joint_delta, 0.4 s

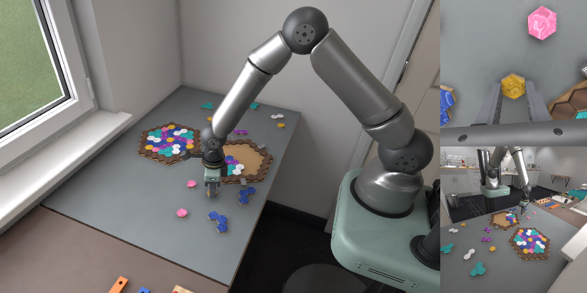R joints 0 44 11 110 -18 27 2, 519 77 19, 0 0 -100, 37 -93 0, 28. Torso joints 529. Base. Camera 241 709 748, 30 -73 -62, -92 -40 3

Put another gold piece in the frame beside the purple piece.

R567458535516492535409491 B500500500
